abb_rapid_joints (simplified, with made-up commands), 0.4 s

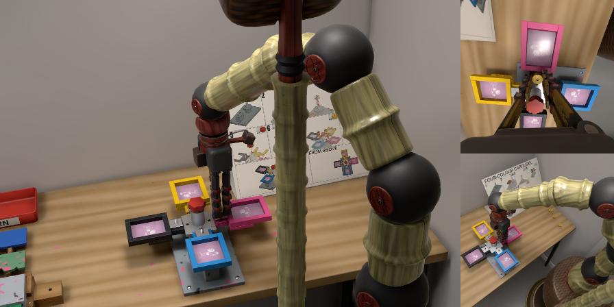R joints -33 0 30 97 0 53 -72, 457 274 107, 0 0 -100, -97 -25 0, 23. Torso joints 121. Camera -799 341 1059, 84 -7 -54, -11 -99 -5
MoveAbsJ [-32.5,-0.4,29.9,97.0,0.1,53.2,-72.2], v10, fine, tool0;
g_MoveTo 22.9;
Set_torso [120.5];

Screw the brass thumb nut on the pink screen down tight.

MoveAbsJ [-32.5,-0.4,29.8,97.1,0.0,53.3,-41.5], v10, fine, tool0;
g_MoveTo 38.5;
